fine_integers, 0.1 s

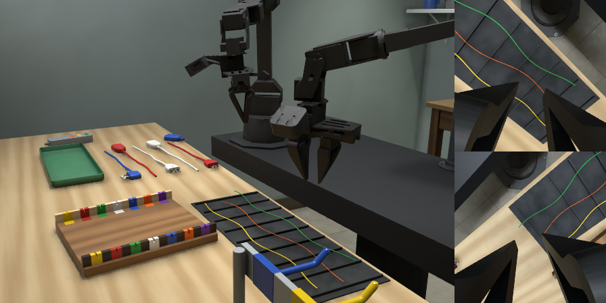R 320 -163 195, -7 6 -100, 46 89 2, 24. L 337 100 140, -3 -5 -100, -42 91 -3, 24. Camera 852 727 420, -46 -84 -28, -87 49 -1
32046,-16310,19502,-7277,-29741,-588,2399,33669,9997,13965,6637,-30250,644,2419

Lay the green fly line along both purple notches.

32161,-16052,17746,-9246,-29035,-883,2399,33458,10418,12924,8658,-29545,899,2419
